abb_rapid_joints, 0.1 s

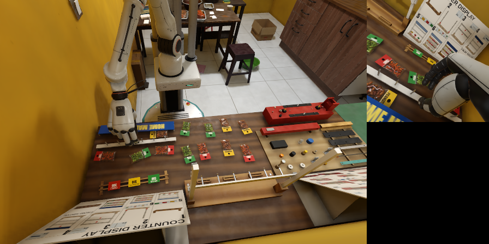R joints 34 13 122 -116 -27 106, 560 -221 78, 0 2 -100, 100 -3 0, 32, tips 21 40 176, 34 93 178, 9 93 178, -14 57 94, -31 55 85. Torso joints 473. Base. Camera 1013 -53 743, -60 9 -79, 14 99 1
MoveAbsJ [33.6,13.1,121.6,-115.6,-26.8,105.7], vmax, fine, tool0;
g_MoveTo 31.6;
Set_thumb [21.5,40.1,176.5];
Set_index [33.6,93.1,177.7];
Set_middle [8.9,92.8,177.8];
Set_ring [-13.7,56.6,93.7];
Set_little [-30.6,55.2,84.9];
Set_torso [473.4];
Set_base [0.0,0.0,0.0];

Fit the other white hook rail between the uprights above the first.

MoveAbsJ [33.5,14.4,121.9,-114.7,-24.8,102.2], vmax, fine, tool0;
Set_thumb [20.7,39.9,176.5];
Set_index [33.6,92.6,177.7];
Set_ring [-13.8,56.7,93.1];
Set_little [-29.9,55.6,84.6];
